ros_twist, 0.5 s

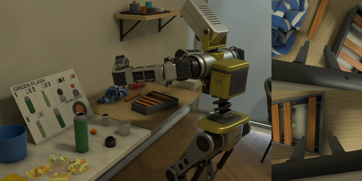R 395 -42 915, 33 14 -94, 39 -92 0, 50. L 552 174 900, 21 -37 -91, -87 -50 0, 36. Base. Camera -852 1203 1491, 74 -58 -34, -62 -79 0

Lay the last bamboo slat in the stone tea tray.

right_twist: {linear: {x: 0.014, y: -0.232, z: 0.023}, angular: {x: 0.05, y: -0.10, z: 0.29}}
right_gripper: {position: 0.050}
left_twist: {linear: {x: 0.102, y: -0.155, z: -0.081}, angular: {x: 0.00, y: 0.00, z: -0.32}}
left_gripper: {position: 0.036}
cmd_vel: {linear: {x: 0.000, y: 0.000}, angular: {z: 0.000}}
